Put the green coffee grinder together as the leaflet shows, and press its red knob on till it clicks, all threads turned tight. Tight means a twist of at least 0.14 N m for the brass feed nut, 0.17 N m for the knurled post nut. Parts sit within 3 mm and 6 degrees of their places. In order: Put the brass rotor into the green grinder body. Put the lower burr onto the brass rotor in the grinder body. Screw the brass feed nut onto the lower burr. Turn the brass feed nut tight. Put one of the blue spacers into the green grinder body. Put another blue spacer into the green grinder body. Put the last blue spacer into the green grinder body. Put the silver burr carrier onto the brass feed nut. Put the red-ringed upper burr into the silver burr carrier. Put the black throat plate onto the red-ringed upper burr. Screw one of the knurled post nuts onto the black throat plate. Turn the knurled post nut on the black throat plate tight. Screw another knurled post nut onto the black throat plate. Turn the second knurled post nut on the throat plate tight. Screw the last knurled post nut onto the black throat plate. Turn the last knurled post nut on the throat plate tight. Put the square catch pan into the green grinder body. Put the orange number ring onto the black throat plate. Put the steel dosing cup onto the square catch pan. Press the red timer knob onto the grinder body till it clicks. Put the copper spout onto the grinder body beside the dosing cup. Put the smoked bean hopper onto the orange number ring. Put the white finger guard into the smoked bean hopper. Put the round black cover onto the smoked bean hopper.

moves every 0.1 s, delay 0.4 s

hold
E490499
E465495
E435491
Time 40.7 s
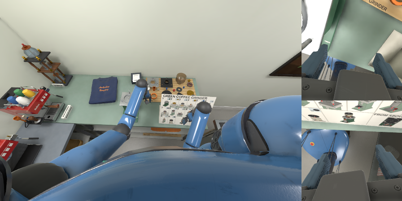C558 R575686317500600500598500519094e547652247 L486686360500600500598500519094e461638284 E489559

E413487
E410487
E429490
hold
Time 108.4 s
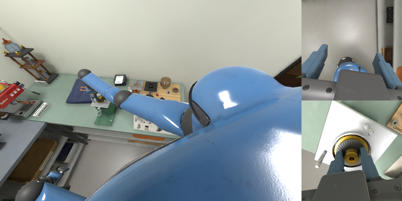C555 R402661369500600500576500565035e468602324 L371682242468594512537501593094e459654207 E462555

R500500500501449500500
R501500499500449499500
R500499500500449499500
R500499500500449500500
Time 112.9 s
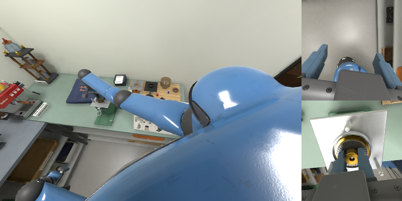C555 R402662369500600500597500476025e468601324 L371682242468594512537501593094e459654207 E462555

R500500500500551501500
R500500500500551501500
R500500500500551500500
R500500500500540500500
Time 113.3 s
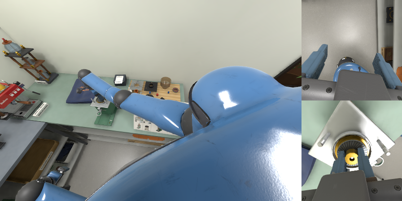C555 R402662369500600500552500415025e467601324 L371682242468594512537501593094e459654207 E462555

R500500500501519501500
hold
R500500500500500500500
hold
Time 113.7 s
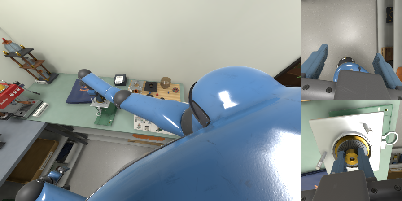C555 R401662369500600500479500402025e467601324 L371682242468594512537501593094e459654207 E462555

hold
hold
R500500500500500500510
hold
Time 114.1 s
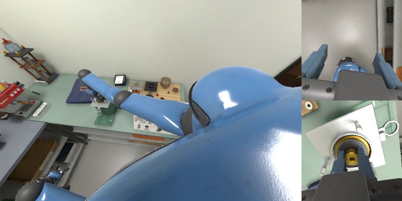C555 R401662369500600500470500405025e467601324 L371682242468594512537501593094e459654207 E462555

hold
hold
R500499500500488500500
R501499500500468500500
R501499500500454500500
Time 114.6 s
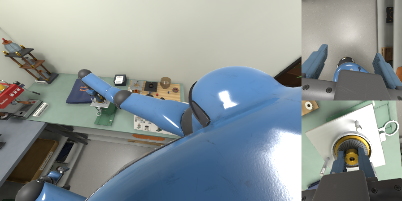C555 R401662369500600500470500405035e467601324 L371682242468594512537501593094e459654207 E462555

R500500500500449500500
R500500500500449500500
R500500500500449500500
R500499500500449500500
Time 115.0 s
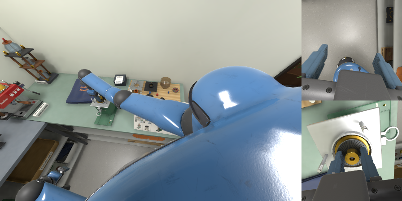C555 R402662369500600500502500400035e467601324 L371682242468594512537501593094e459654207 E462555

R500499500500449500500
R500500499500449500500
R501500499500449500500
R501500500500449500500
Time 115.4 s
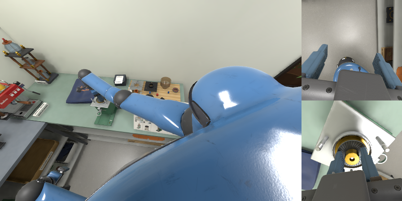C555 R401662370500600500572500431035e467601324 L371682242468594512537501593094e459654207 E462555

R500500500500449500500
R500499500500449500500
R500499500500449500500
R500500500500449500500
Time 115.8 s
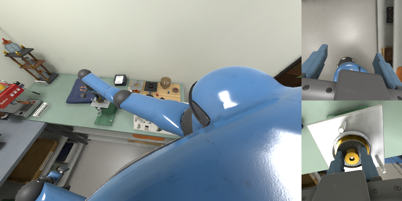C555 R402662369500600500600500502035e467601324 L371682242468594512537501593094e459654207 E462555

R500500500500449500500
R500499500500449500500
R501499500500449500500
R501500500500449500500
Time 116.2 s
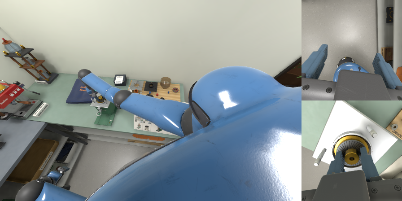C555 R401662369500600500569500572035e467601324 L371682242468594512537501593094e459654207 E462555

R500500500500449500500
R500499500501449500500
R500500499501449500500
R500500499500449500500
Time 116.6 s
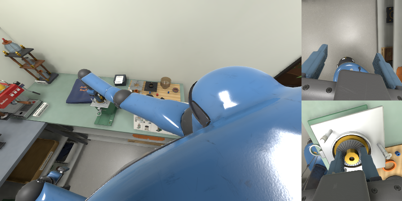C555 R402662369500600500498500600035e467601324 L371682242468594512537501593094e459654207 E462555

R500500500500449500500
R500500500500461500500
R500500500500482500500
R500499500
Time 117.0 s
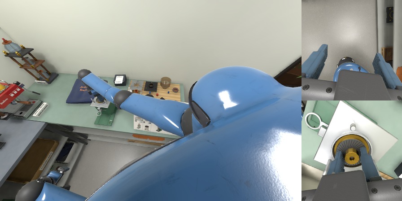C555 R402662369500600500427500569035e467602324 L371682242468594512537501593094e459654207 E462555

hold
R501500500500500500484
hold
hold
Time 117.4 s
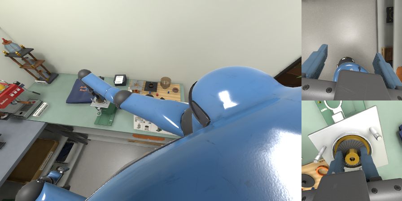C555 R401662369500600500405500530035e467601324 L371682242468594512537501593094e459654207 E462555

R500499500
hold
hold
hold
R500499500500500500492
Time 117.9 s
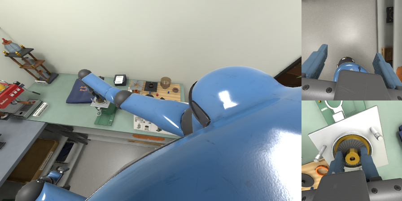C555 R401662369500600500405500530025e467602324 L371682242468594512537501593094e459654207 E462555

R500499499500512500500
R500499499500533500500
R500499500500547500500
R500499500500551500500
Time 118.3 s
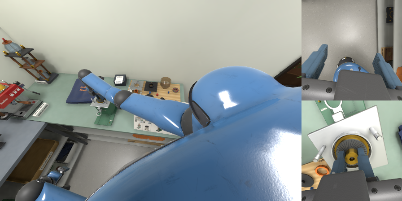C555 R401662369500600500405500530025e467602324 L371682242468594512537501593094e459654207 E462555

R500499500500552500500
R500499500500552500500
R500499500500551500500
R500499500500551500500
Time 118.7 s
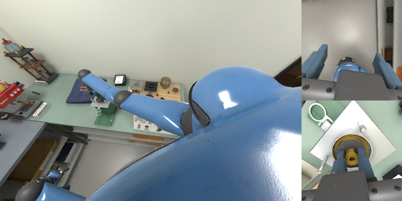C555 R401662369500600500440500580025e467601324 L371682242468594512537501593094e459654207 E462555

R500499500500552500500
R500500500500552501500
R500500500500552501500
R500500500500552500500
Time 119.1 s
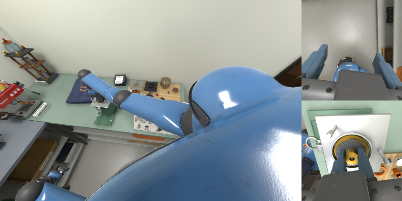C555 R401662369501600500515500599025e467601324 L371682242468594512537501593094e459654207 E462555

R500500500500551500500
R500500500500551501500
R500500500500552501500
R500500500500552501500
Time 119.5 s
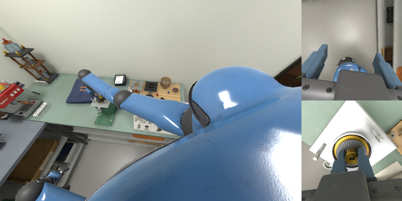C555 R402662369501600500582500558025e467601324 L371682242468594512537501593094e459654207 E462555

R500500500500548501500
R500500500500542501500
R501500500500530501500
R501500501500516500490
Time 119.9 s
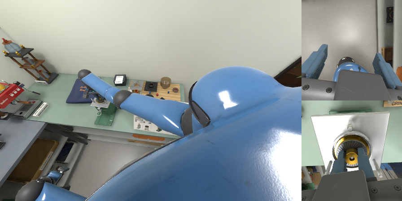C555 R402662369500600500599500483025e467601324 L371682242468594512537501593094e459654207 E462555

R501500500500505500490
R501500500500502500490
hold
hold
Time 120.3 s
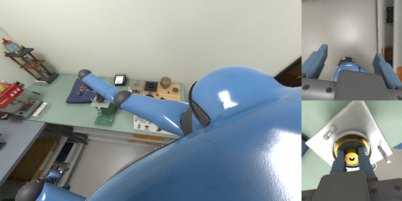C555 R401662369500600500582500443027e467601324 L371682242468594512537501593094e459654207 E462555

hold
hold
hold
R501499500500501500510
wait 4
R500500500
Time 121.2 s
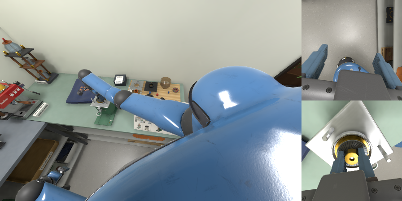C555 R402662369500600500582500443027e468602324 L371682242468594512537501593094e459654207 E462555

hold
hold
hold
hold
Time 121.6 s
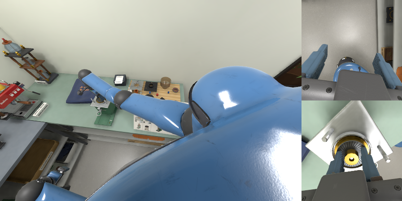C555 R402662369500600500582500442037e467602324 L371682242468594512537501593094e459654207 E462555

hold
R500497500 L500498500
R500492500e500492500 L500492500e500492500
R500484500e500483500 L500484500e500483500
R500478499e500479500 L500477500e500479500
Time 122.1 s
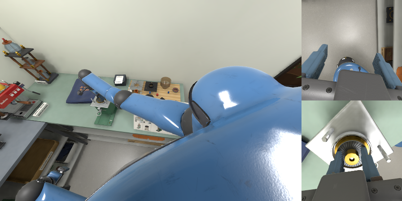C555 R402662369500600500581500442037e467602324 L371682242468594512537501593094e459654207 E462555

R501473499e500480500 L501473499e498480501
R501476500e500481500 L501476499e499480500
R501480500e500480500 L500480500e500480500
R500481500e500480500 L500481500e500480500
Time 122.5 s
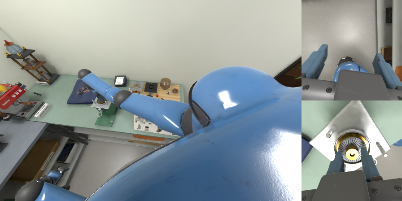C555 R401661369500600500581500442037e468601324 L371681242468594512537501593094e459654207 E462555

R500480500e500480500 L500481500e500480500
R500480500e500480500 L500481500e500480500
R500484500e500480500 L500484500e501480499
R500491499e500484500 L500491500e502484499
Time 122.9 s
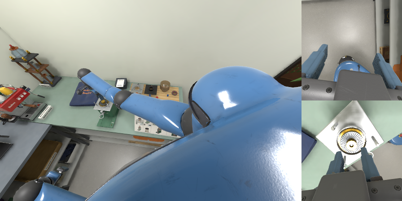C555 R401660369500600500581500442037e467602324 L371680242468594512537501593094e459654207 E462555

hold
R500500500
L500499500
hold
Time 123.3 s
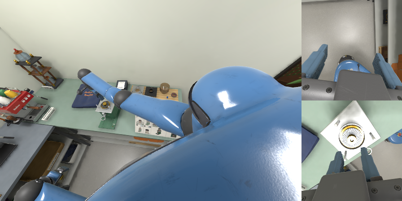C555 R401662369500600500581500442037e467601324 L370682242468594512537501593094e459654207 E462555

hold
R506502503501499500500
R516506508501498500500
R527512514502497500500
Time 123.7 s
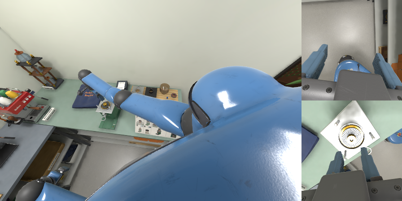C555 R402662369500600500581500442037e468601324 L371682242468594512537501593094e459654207 E462555

R536517520503495499500
R542520523503494499500
R543520523503494499500
R542520522503495499500
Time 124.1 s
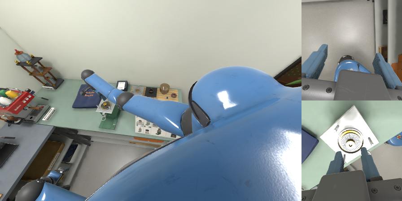C555 R408665373500600502583501444037e472609325 L371682242468594512537500593094e459654207 E462555

R542520523504495499497
R542520523504494498500
R542520522503494498500
R542519523503495499500
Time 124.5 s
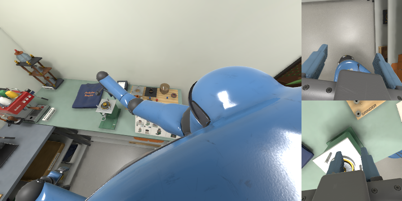C555 R426674383501600506588502452037e484621325 L370682242468594512537501593094e459654207 E462555

R542520523503495499500
R541520523504494498500
R541520522504494498500
R542521522503495498500
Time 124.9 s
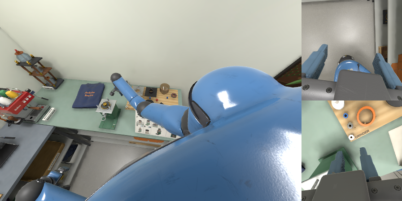C555 R445683394502599511592503460034e495629326 L371682242468594512537500593094e459654207 E462555

R542521523503495498500
R542522522504494498500
R541521522504494498500
R540523521503495498500
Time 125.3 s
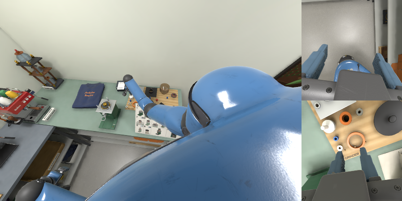C555 R464692404503599516595503468034e504633327 L371682242468594512537501593094e459654207 E462555

R540524521503495498500
R537527518504495498500
R532530515504495498500
R523527509503496499500
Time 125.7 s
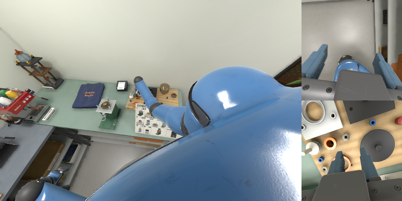C555 R482703414504598522597501477034e512634329 L370682242468594512537501593094e459654207 E462555

R511519504502498499500
R503512500501499499500
R500505500
R500501500
